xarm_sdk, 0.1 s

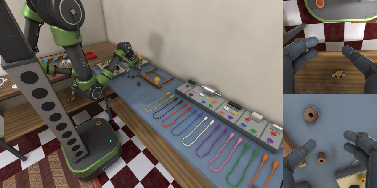R 462 -123 866, -7 3 -100, -96 26 7, 46, tips 0 -32 145, 12 31 147, -12 31 147. L 104 219 619, 0 0 -100, -99 12 0, 40, tips 0 29 145, 12 -28 147, -12 -28 146. Base. Camera -31 -824 1413, 48 59 -65, 77 -64 0
right.set_servo_cartesian([461.6, -123.4, 865.6, 175.7, 0.6, -105.0])
right.set_gripper_position(311)
right.move_thumb(0.0, -32.0, 145.2)
right.move_index(11.5, 31.3, 146.7)
right.move_middle(-11.5, 31.2, 146.6)
left.set_servo_cartesian([104.1, 219.0, 619.3, 179.9, -0.2, -96.9])
left.set_gripper_position(271)
left.move_thumb(0.0, 29.2, 145.3)
left.move_index(11.5, -27.7, 146.8)
left.move_middle(-11.5, -28.4, 146.4)
base.move(0.0, 0.0, 0.0)

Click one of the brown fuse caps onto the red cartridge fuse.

right.set_servo_cartesian([479.2, -169.2, 848.1, 175.3, 0.2, -109.6])
right.set_gripper_position(314)
right.move_thumb(0.0, -32.4, 145.0)
right.move_index(11.5, 31.4, 146.7)
right.move_middle(-11.5, 31.4, 146.5)
left.set_servo_cartesian([104.1, 219.2, 619.2, 179.9, -0.2, -96.9])
left.move_thumb(0.0, 29.4, 145.1)
left.move_index(11.5, -27.5, 146.8)
left.move_middle(-11.5, -28.4, 146.3)
base.move(0.1, 0.1, 0.0)
